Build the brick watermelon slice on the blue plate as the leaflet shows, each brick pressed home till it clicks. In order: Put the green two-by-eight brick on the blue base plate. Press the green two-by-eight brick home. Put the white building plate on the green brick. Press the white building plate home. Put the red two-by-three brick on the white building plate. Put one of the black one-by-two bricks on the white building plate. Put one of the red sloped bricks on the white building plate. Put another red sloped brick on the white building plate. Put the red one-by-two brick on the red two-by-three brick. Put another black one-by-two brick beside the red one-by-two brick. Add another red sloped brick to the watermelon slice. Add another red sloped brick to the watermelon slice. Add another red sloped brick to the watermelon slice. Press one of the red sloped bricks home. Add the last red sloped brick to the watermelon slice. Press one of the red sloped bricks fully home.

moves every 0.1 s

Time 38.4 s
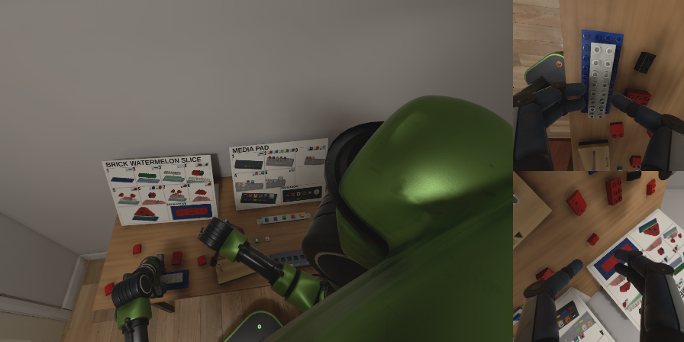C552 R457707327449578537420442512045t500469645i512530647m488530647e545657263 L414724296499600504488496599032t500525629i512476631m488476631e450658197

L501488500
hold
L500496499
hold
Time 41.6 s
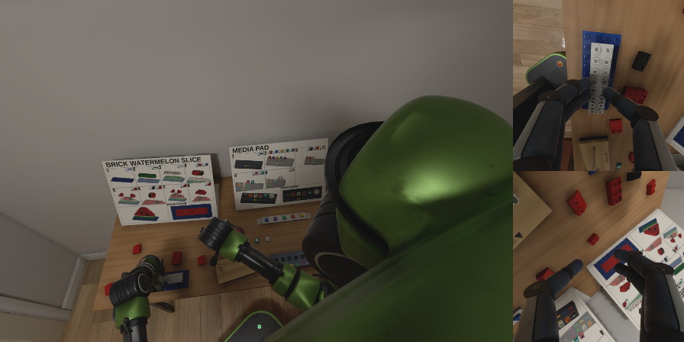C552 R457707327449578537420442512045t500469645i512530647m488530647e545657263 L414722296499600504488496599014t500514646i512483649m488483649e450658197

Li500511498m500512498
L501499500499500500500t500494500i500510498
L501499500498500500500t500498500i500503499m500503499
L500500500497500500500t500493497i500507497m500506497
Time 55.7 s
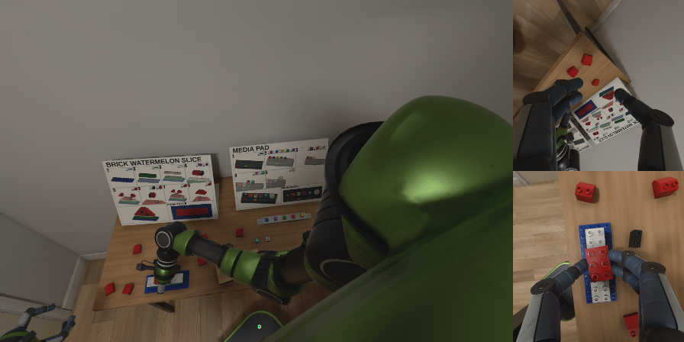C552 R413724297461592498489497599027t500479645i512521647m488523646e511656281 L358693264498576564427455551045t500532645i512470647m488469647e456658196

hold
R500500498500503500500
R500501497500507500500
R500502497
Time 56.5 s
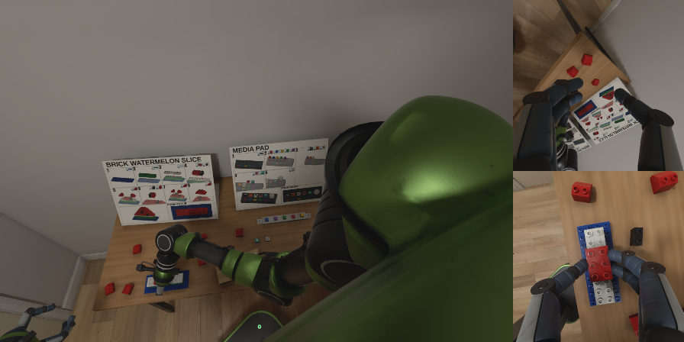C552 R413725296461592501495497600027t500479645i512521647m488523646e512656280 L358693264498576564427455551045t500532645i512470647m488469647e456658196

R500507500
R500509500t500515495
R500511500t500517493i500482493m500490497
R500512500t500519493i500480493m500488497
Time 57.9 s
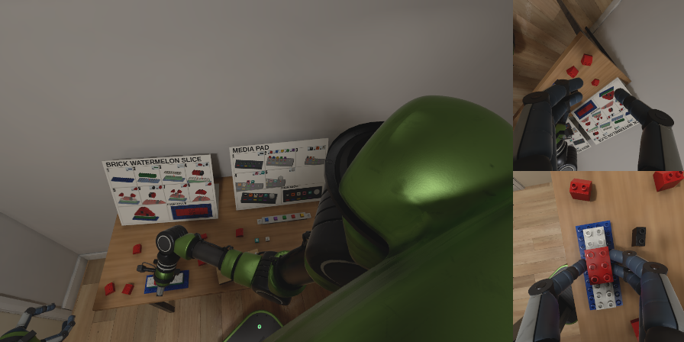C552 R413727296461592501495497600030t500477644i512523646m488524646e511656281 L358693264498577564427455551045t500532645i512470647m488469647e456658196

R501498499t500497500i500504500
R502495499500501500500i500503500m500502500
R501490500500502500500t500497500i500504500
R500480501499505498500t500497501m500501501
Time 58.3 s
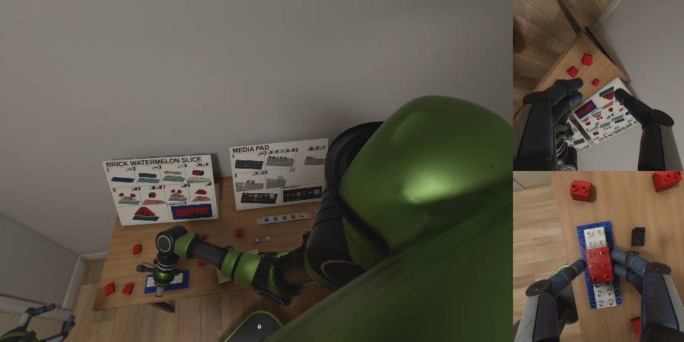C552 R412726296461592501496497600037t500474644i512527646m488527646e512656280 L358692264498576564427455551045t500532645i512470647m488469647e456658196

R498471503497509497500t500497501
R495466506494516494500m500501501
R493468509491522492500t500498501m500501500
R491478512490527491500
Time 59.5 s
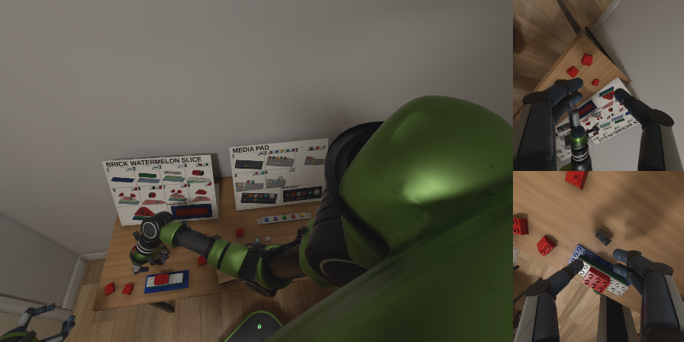C552 R405719309490599501575507565042t500470646i512529646m488529646e503653285 L358693264498576564427455551045t500532645i512470647m488469647e456658196

R493511516498532491500
R493513515499531492500
R494513514500529493500
R496512510500523494500
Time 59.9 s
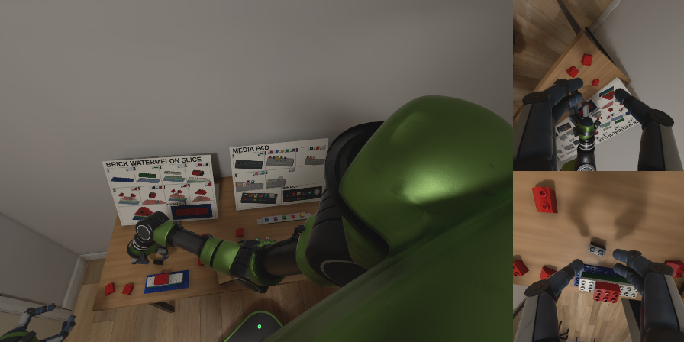C552 R403723314501600500594500534042t500470646i512529646m488529646e498651287 L358693264498576564427455551045t500532645i512470647m488469647e456658196

R498509506500516496500
R499506502500509498500
hold
R501500500501501500500
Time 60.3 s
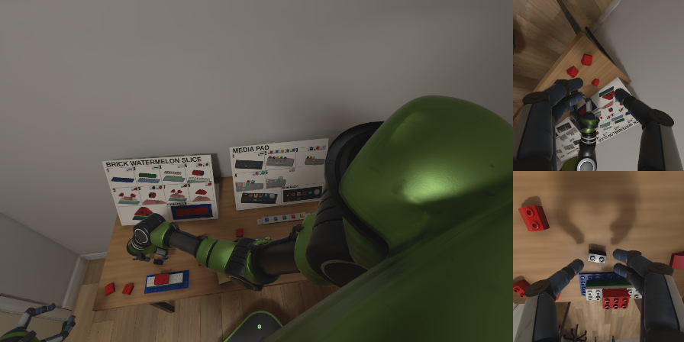C552 R402726315504600499598496520042t500470646i512529646m488529646e495650287 L359693264498576564427455551045t500532645i512470647m488469647e456658196

hold
hold
hold
R500501500t500503499i500499500m500499500
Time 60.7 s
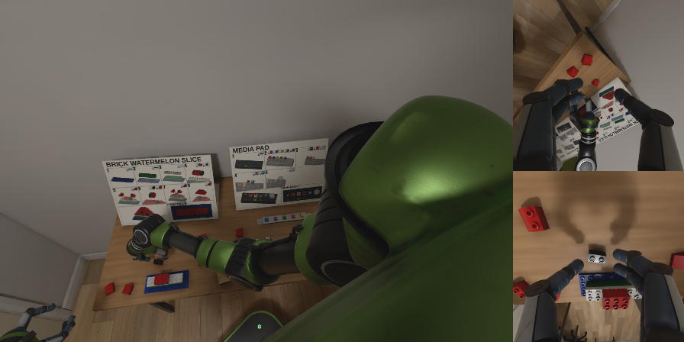C552 R402726316504600500598496520042t500470646i512529646m488529646e495650287 L358693264498576564427455551045t500532645i512470647m488469647e456658196

R500503500t500507498i500495499m500495499
R500507499t500503500i500498500m500498500
R501511499t500506499i500495499m500495499
R501514499t500498501i500501501m500501501
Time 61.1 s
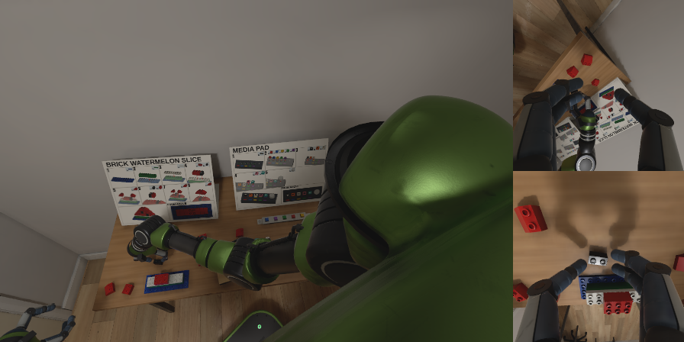C552 R402729315504600500598496520033t500475645i512525646m488525646e494650287 L358693264498576564427455551045t500532645i512470647m488469647e456658196

R501515500
R501513500
R501510500i500501500
R501506500t500499500
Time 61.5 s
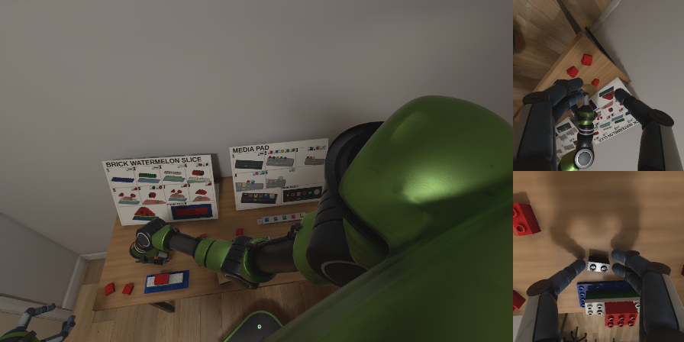C552 R402733315505600500598496520037t500472645i512527647m488527647e493649288 L358693264498576564427455551045t500532645i512470647m488469647e456658196

hold
hold
hold
Rt500504500i500496500m500495500
Rt500510500i500495500
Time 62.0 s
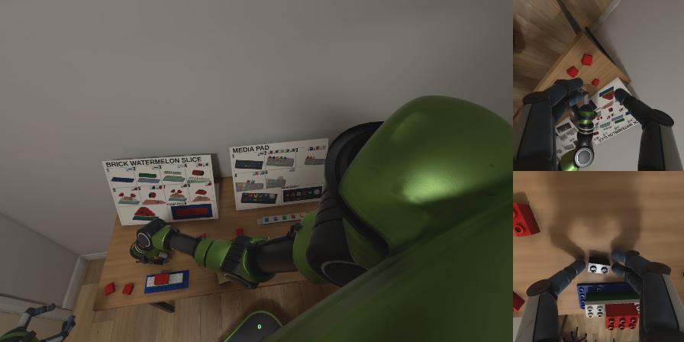C552 R402734316504600500598496520035t500474645i512525647m488525647e492649288 L358693264498576564427455551045t500532645i512470647m488469647e456658196

Rt500505500i500495500m500494500
Rt500505500i500495500m500494500
Rt500499500i500495500m500499500
Rt500504499i500498499m500496499
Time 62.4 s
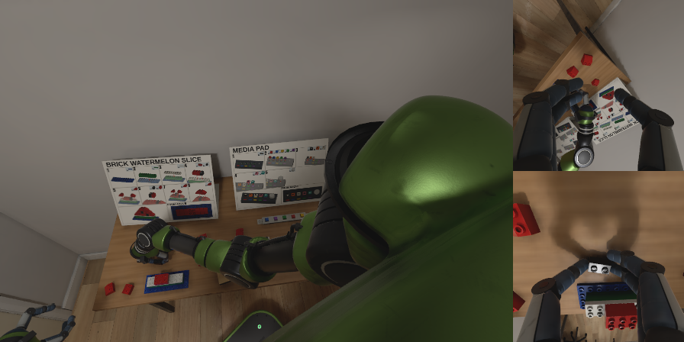C552 R402734316504600500598496520027t500478646i512520647m488523647e492649288 L358693264498576564427455551045t500532645i512470647m488469647e456658196

R501500499t500513495i500493497m500490496
Rt500521491i500487495m500484494
Rt500522491i500486495m500481493
Rt500518492m500478492
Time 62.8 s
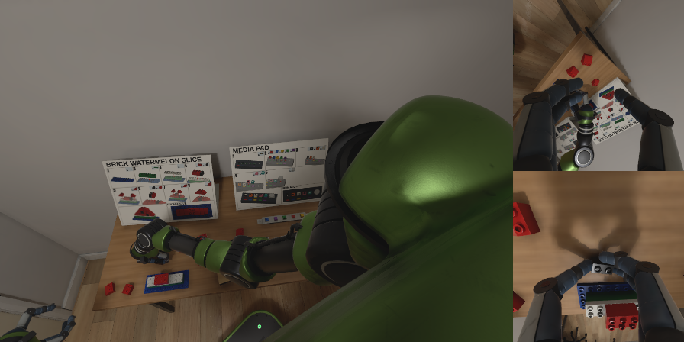C552 R402734315504600500598496520015t500485643i512507642m488526647e492648288 L358693264498576564427455551045t500532645i512470647m488469647e456658196

Rt500515494m500475491
Rt500514495m500474491
Rt500513495i500500501
hold
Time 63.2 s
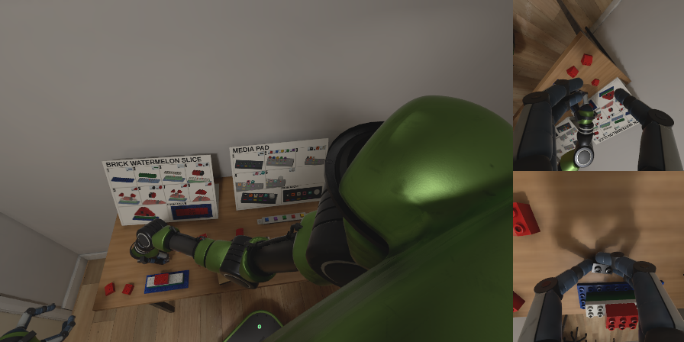C552 R402734315504600500598496520014t500484643i512505641m488526647e492648288 L358693264498576564427455551045t500532645i512470647m488469647e456658196

R501499500t500512495i500502501m500477492
R501496500502498502500t500511496m500479493
R502491499505495504500t500510497i500503501m500480494
R504481498512488508500t500509497m500478493
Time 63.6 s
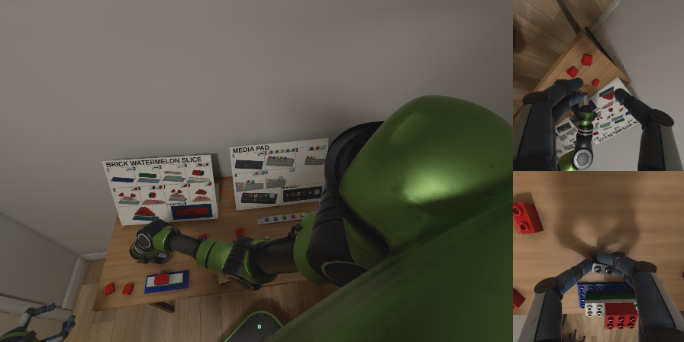C552 R402732315502600503597497523015t500484644i512507642m488525647e494649287 L359693264498576564427455551045t500532645i512470647m488469647e456658196

R505473496519482511500
R506468495525475512500t500511496m500478493
R507468494529471510500
R508471493531468507500t500510497
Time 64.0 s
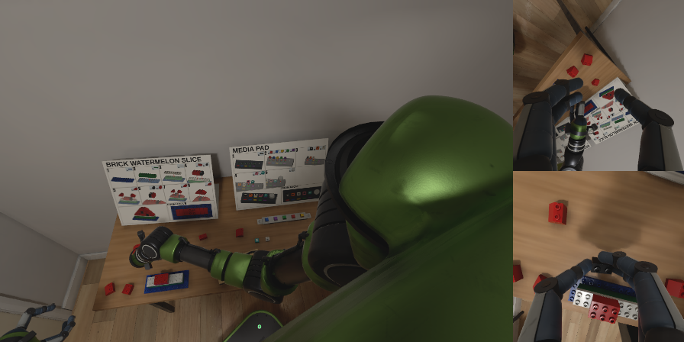C552 R403722315485594529587498549016t500484644i512508643m488525647e506655281 L358693264498576564427455551045t500532645i512470647m488469647e456658196

R509475493532467505500
R509479493532467503500m500479493
R509482493532467501500m500481494
R510484494532467499500t500510497i500501501m500483495
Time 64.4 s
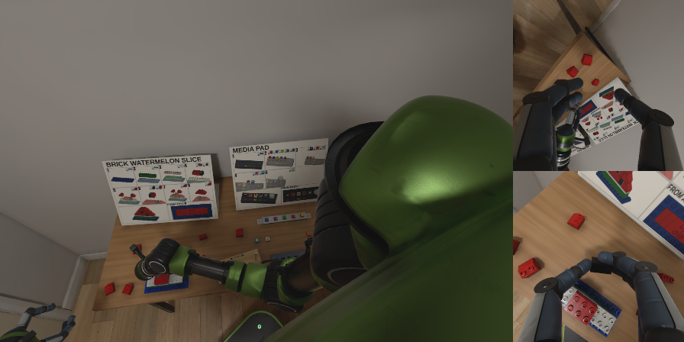C552 R405715313467578552563477574016t500483645i512508643m488524647e517657276 L358693264498576564427455551045t500532645i512470647m488469647e456658196

R510486494532467498500t500509497i500502501
R511488494531467497500
R510489493531467496500t500508497i500502500m500484495
R511491494531468495500
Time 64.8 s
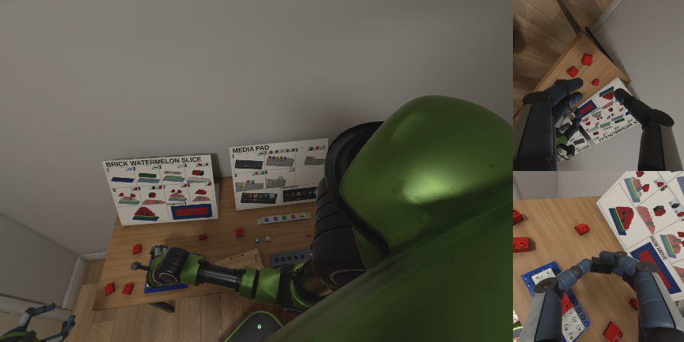C552 R408711311447559561532447579018t500482645i512510644m488524647e526658274 L358693264498576564427455551045t500532645i512470647m488469647e456658196

R511492494531467494500t500507498m500483495
R511493494531467493500t500508497
R511493494531467493500t500509497i500499500m500482494
R511494494531467492500
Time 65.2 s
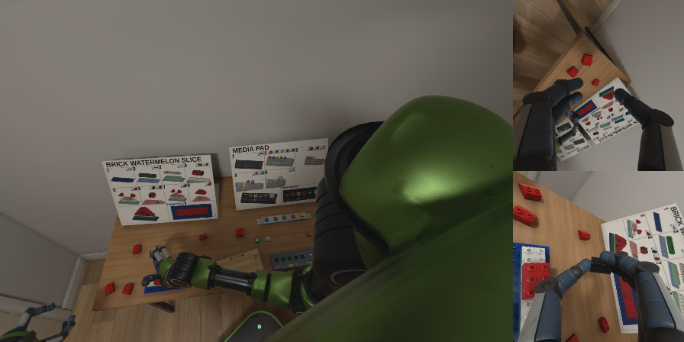C552 R410708309429543555499421561018t500482645i512510643m488524647e533658272 L358693264498576564427455551045t500532645i512470647m488469647e456658196

R511494495530467491500t500510497m500482494
R511496495530467490500
R511497495529467489500
R511498495529467489500
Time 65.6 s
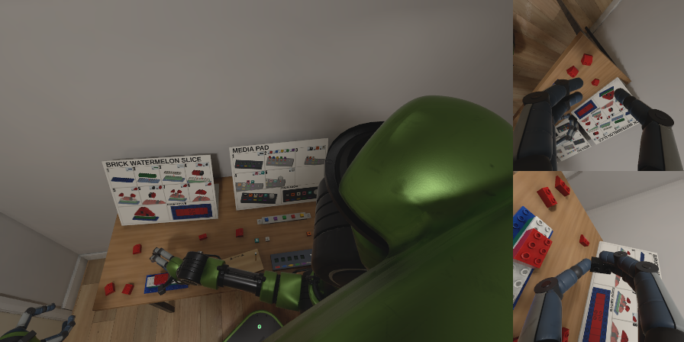C552 R413706307415536538472407525018t500482645i512510643m488524647e539658271 L358693264498576564427455551045t500532645i512470647m488469647e455658196

R510498495529467488500t500509497i500501500m500484495
R510499494529467487500t500508497
R510499495528467486500
R510500495527467485500
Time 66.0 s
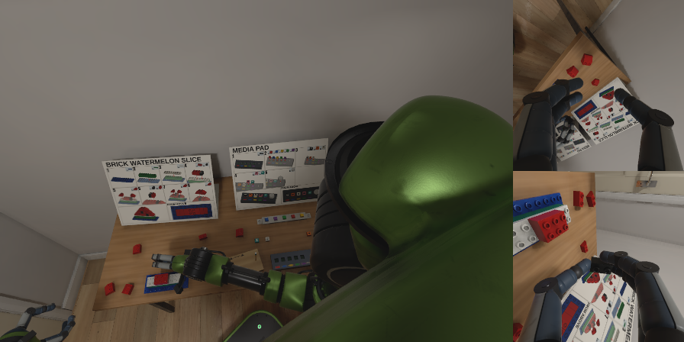C552 R416706305410540516457412481018t500482645i512510643m488524647e541658269 L358693264498576564427455551045t500532645i512470647m488469647e455658196

R509501495527467485500t500509497m500483494
R509502494526467484500
R508502494526466483500t500510497i500499500m500482494
R508503494525466482500
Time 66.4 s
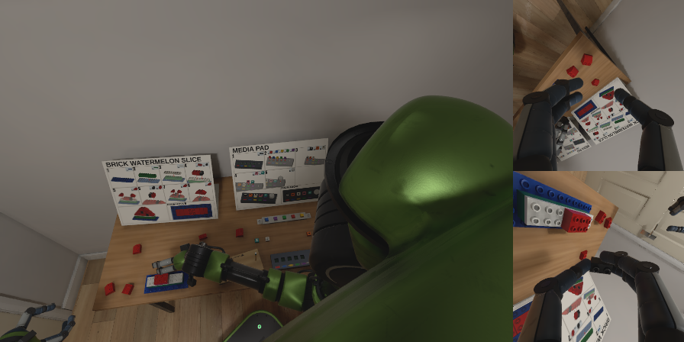C552 R419707303416555496458432440018t500482645i512510643m488523647e541658269 L358693265498576564427455551045t500532645i512470647m488469647e455658196

R507505495525466481500t500511496
R506506495524466481500
R506507495523466480500
R506509494522466479500t500509497m500483495
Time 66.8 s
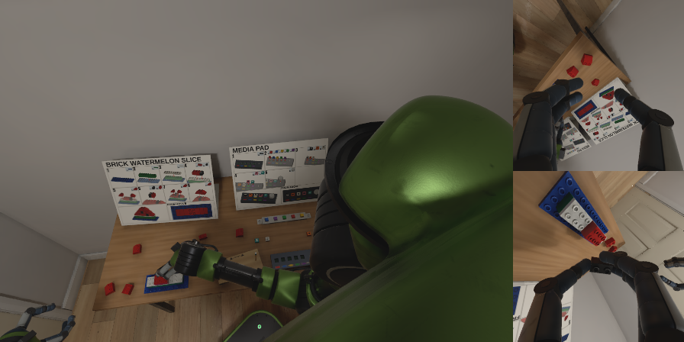C552 R421710301435574485476460412018t500482645i512510643m488524647e537658271 L358693264498576564427455551045t500532645i512470647m488469647e456658196

R505510494522466478500
R504512494521467477500
R502513494520467476500
R501516494519467474500
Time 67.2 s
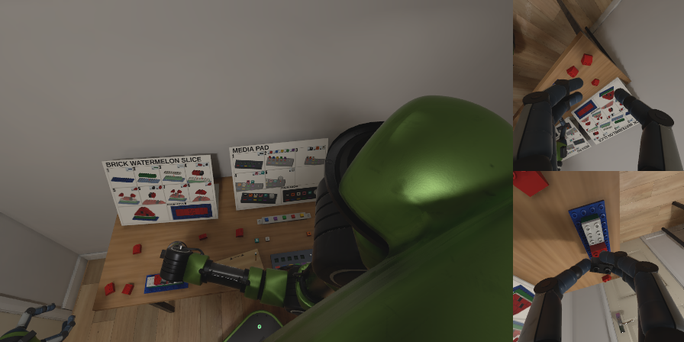C552 R423715299464592485505486401018t500482645i512510643m488524647e530658273 L358693264498576564427455551045t500532645i512470647m488469647e456658196

R500519495517468474500
R499520496514472475500
R499519497511478479500i500501500
R499514498507485484500
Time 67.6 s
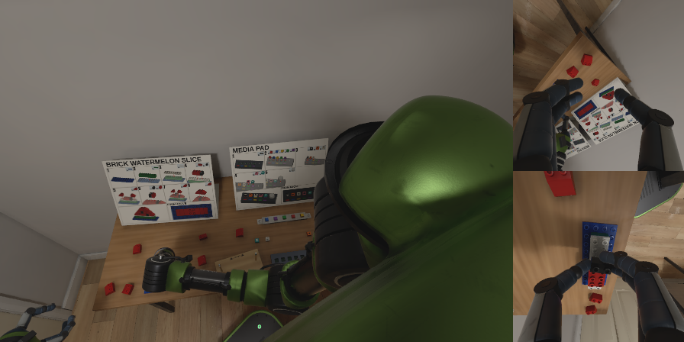C552 R423722298494600494533496406018t500482645i512510643m488524647e519658274 L358693264498577564427455551045t500532645i512470647m488469647e456658196

R500509498504491490500
R500504499
hold
Rt500510497i500499500m500482494
hold
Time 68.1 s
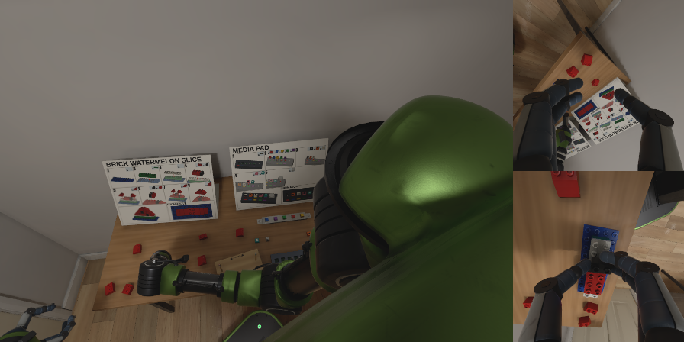C552 R423723298501600496538496408018t500482645i512510643m488524647e514657274 L358693264498576564427455551045t500532645i512470647m488469647e456658196

hold
R498500502499498501500
R495501503498497501500
R495502503498497501500t500509497i500501500m500484495
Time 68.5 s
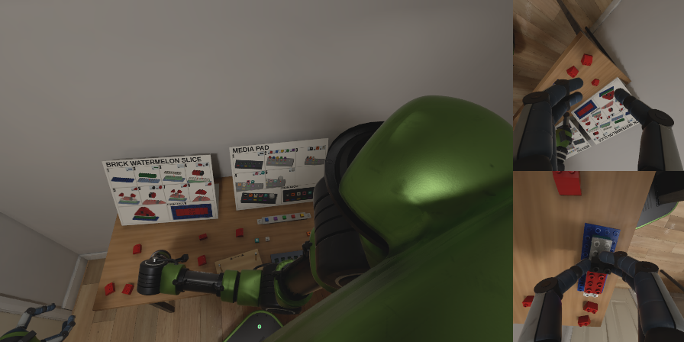C552 R422724298501600495540495408018t500482645i512509643m488524647e514657274 L358693264498576564427455551045t500532645i512470647m488469647e456658196

Rt500508497
R500502500
R501502500m500483495
Rt500509497
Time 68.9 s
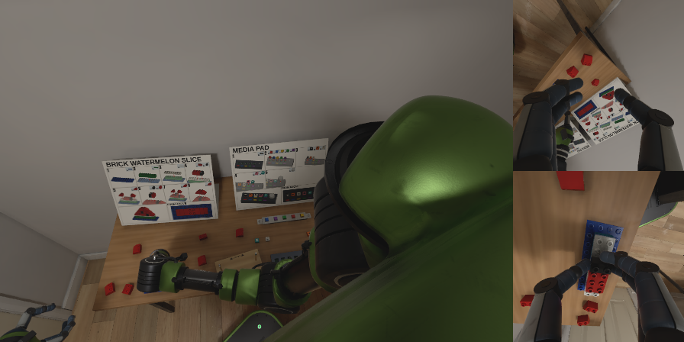C552 R421724299500600494541494409018t500482645i512510643m488524647e513657275 L358693264498576564427455551045t500532645i512470647m488469647e456658196

R502502500t500510497i500499500m500482494
R502504500
R502506500
R501507499
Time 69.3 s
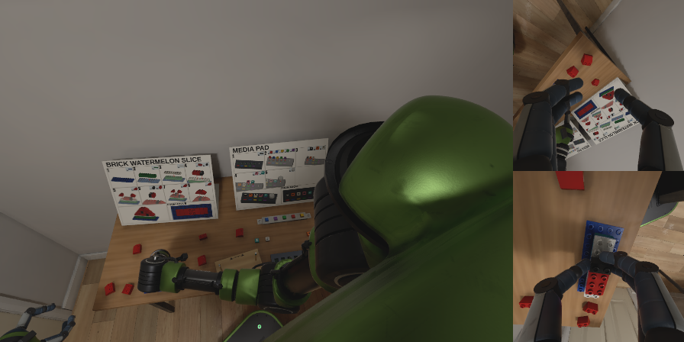C552 R421725299500600494541494409018t500482645i512510643m488523647e513657275 L358693264498576564427455551045t500532645i512470647m488469647e456658196

R501508499
Rt500509497i500501500m500484495
hold
hold
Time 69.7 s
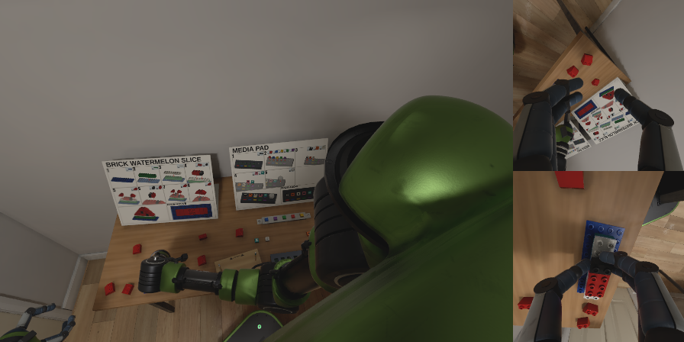C552 R421726299500600494541495409018t500482645i512510643m488524647e512657275 L358693265498576564427454551045t500532645i512470647m488469647e455658196

R501502500t500507498m500487496
R501500499t500502499m500495499
R501499499t500499500m500501500
Rt500497500i500502500m500501500
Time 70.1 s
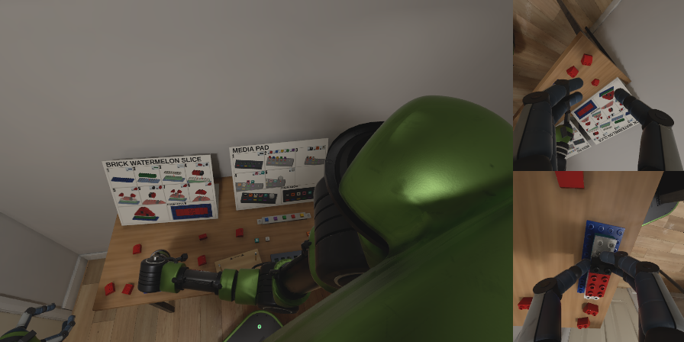C552 R421726299500600494541494409020t500481645i512510643m488525647e513657275 L358693265498576564427455551045t500532645i512470647m488469647e456658196

Rt500496500i500504500m500503500
Rt500496500i500505500m500504500
R502496500t500490500i500515502m500509500
R502490500500500499500i500515503m500505500
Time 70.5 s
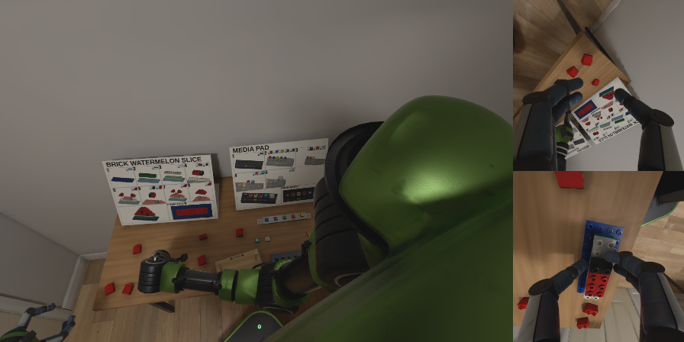C552 R421726299500600494541494409034t500474645i512519644m488531647e513657275 L358693264498576564427455551045t500532645i512470647m488469647e456658196

R503479501501500498500i500513503m500501500
R506468504501501497500
R514461510503502493500i500504501
R524460517505503488500i500502500
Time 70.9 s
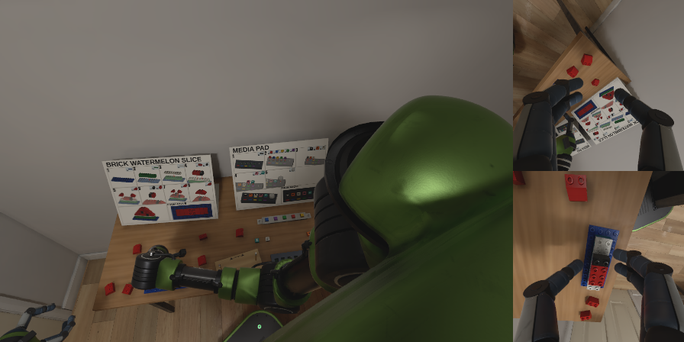C552 R424716301505600496539494408044t500469645i512529647m488531647e514657275 L358693264498576564427455551045t500532645i512470647m488469647e456658196

R536474524508504484500t500499501
R543493529509505481500
R545514531509505480500
R541528529508505482500
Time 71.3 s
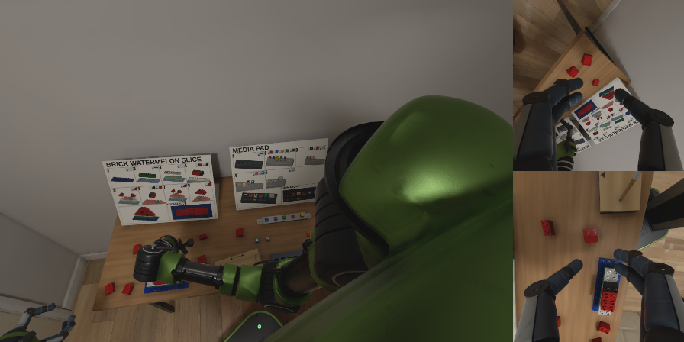C552 R437714310525597504533495406045t500468646i512530647m488530647e514657275 L358693264498576564427455551045t500532645i512470647m488469647e456658196

R531534522507504485500
R522534515505503489500
R513527508504501493500
R507518503
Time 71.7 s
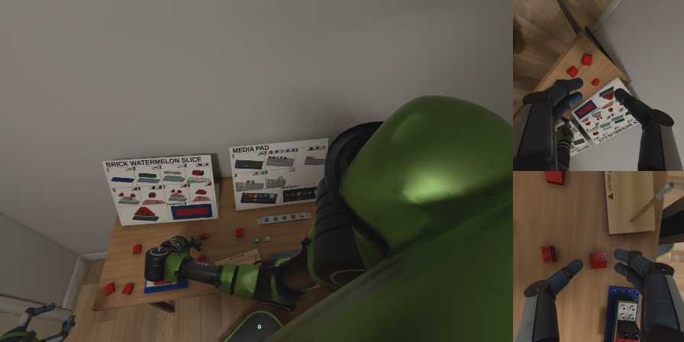C552 R445725315538592508530497405045t500468646i512530647m488530647e512656276 L358693264498576564427455551045t500532645i512470647m488469647e456658196

R503509501501500499500
hold
hold
hold
R500501499
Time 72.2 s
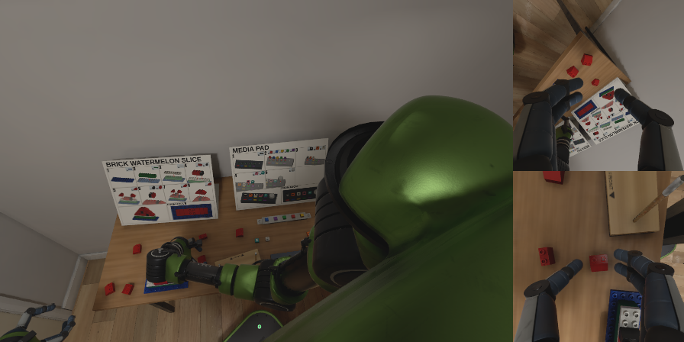C552 R445726316538592509530497405045t500468646i512530647m488530647e512656276 L358693264498576564427455551045t500532645i512470647m488469647e456658196

R500504499
R499508499
R500512499500501500500
R500515500
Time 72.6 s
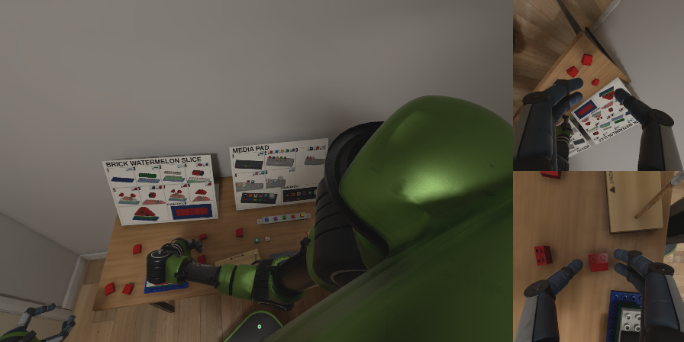C552 R444729315538592509529497404045t500468646i512530647m488530647e511656277 L358693264498576564427455551045t500532645i512470647m488469647e456658196

R501516500
R501514500
R501510500
R500506500
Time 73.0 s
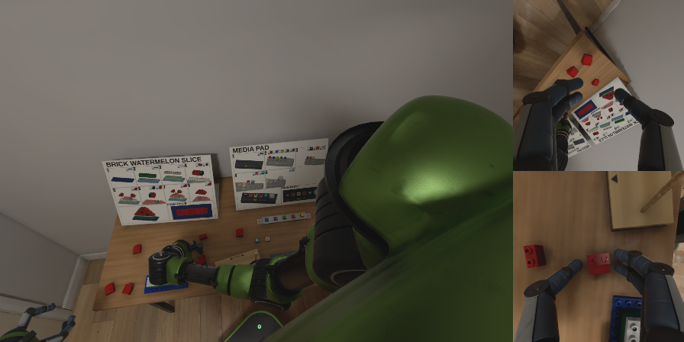C552 R445734315539592508529497404045t500468646i512530647m488530647e509656277 L358693264498576564427455551045t500532645i512470647m488469647e456658196

R501503499
hold
hold
R501502500
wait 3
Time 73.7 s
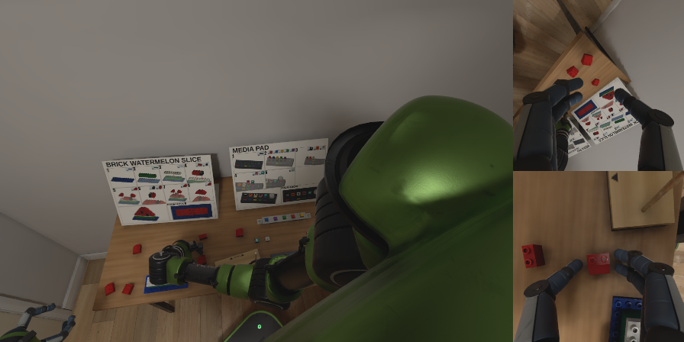C552 R444734316539592508529496404045t500468646i512530647m488530646e508656277 L358693265498576564427455551045t500532645i512470647m488469647e456658196

Rt500506500i500495500m500495500
hold
Rt500506499i500495500
Rt500506500i500495500
